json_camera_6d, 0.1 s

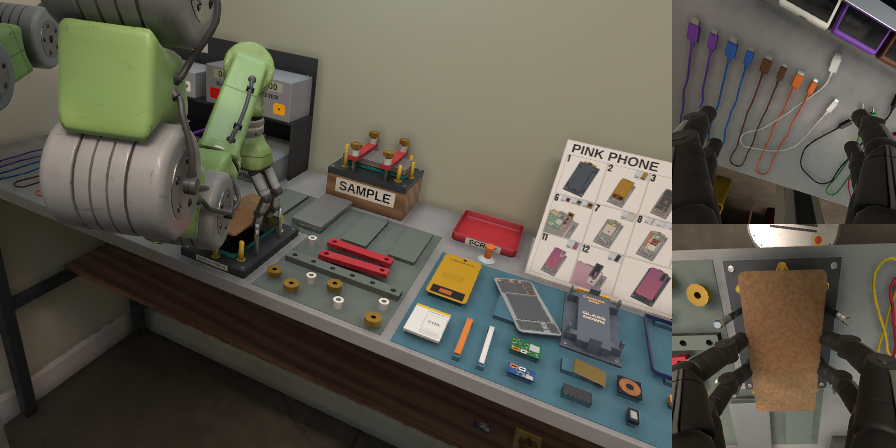R -172 -27 920, -11 88 46, -89 -29 34, 67, tips 18 -41 147, 18 42 146, -18 42 146, -18 -41 147. L -540 -280 1154, -12 88 46, 99 13 1, 126, tips 18 74 147, 18 -74 147, -18 -74 147, -18 74 147. Base. Camera 498, 11 -88 -46
{"right": {"position": [-0.172, -0.027, 0.920], "rotation": [-0.432, 0.377, -0.820, -0.895, -0.293, 0.337], "gripper": 0.067, "thumb": [0.018, -0.041, 0.147], "index": [0.018, 0.042, 0.146], "middle": [-0.018, 0.042, 0.146], "ring": [-0.018, -0.041, 0.147]}, "left": {"position": [-0.540, -0.280, 1.154], "rotation": [0.050, -0.460, 0.887, 0.992, 0.125, 0.009], "gripper": 0.126, "thumb": [0.018, 0.074, 0.147], "index": [0.018, -0.074, 0.147], "middle": [-0.018, -0.074, 0.147], "ring": [-0.018, 0.074, 0.147]}, "base": [0.000, 0.000, 0.000]}

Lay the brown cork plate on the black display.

{"right": {"position": [-0.172, -0.024, 0.922], "rotation": [-0.432, 0.377, -0.819, -0.894, -0.295, 0.336], "gripper": 0.053, "thumb": [0.018, -0.029, 0.145], "index": [0.018, 0.024, 0.144], "middle": [-0.018, 0.024, 0.145], "ring": [-0.018, -0.023, 0.144]}, "left": {"position": [-0.540, -0.280, 1.154], "rotation": [0.050, -0.460, 0.886, 0.992, 0.125, 0.009], "gripper": 0.126, "thumb": [0.018, 0.074, 0.147], "index": [0.018, -0.074, 0.147], "middle": [-0.018, -0.074, 0.147], "ring": [-0.018, 0.074, 0.147]}, "base": [0.000, 0.000, 0.000]}
